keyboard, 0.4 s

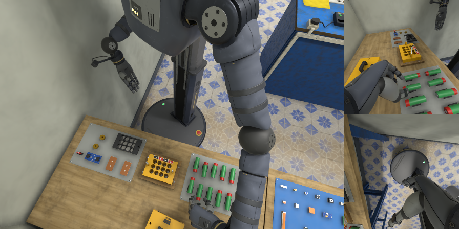R -200 776 526, 61 37 -70, -21 93 31, 96, tips 15 -12 123, 21 106 124, 4 106 125, -13 107 122, -28 104 102. L 99 781 14, 11 86 50, 98 -2 -18, 15, tips 15 -26 124, 15 -67 125, 6 -44 74, -10 -40 66, -21 -39 60. Base. Camera 847, -1 90 44, 100 1 0

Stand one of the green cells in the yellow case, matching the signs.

L> f15 k1 e5 j1
